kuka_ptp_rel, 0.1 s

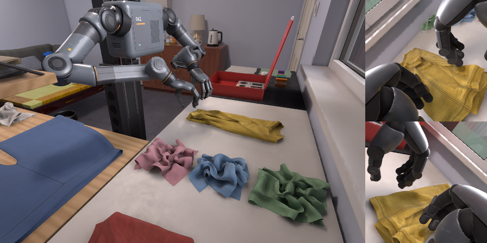R joints 3 63 -47 138 11 -47 43, 422 -107 843, 14 11 -98, 82 54 18, 33, tips 16 22 123, 26 71 125, 6 71 125, -15 72 121. L joints 24 44 -69 132 -1 -76 68, 419 12 843, 8 -5 -100, -95 31 -9, 33, tips 17 -22 124, 26 -71 125, 6 -72 125, -15 -72 121. Torso joints 639. Base. Camera 840 -844 1199, -46 75 -47, 85 52 0

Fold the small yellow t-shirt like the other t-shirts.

R: PTP_REL {A1 -0.61, A2 -0.75, A3 -0.49, A4 -0.75, A5 -1.25, A6 0.52, A7 -0.04}
R: GRIP(32.8)
L: PTP_REL {A1 -0.56, A2 -0.49, A3 -0.45, A4 -0.71, A5 -0.83, A6 0.12, A7 0.52}
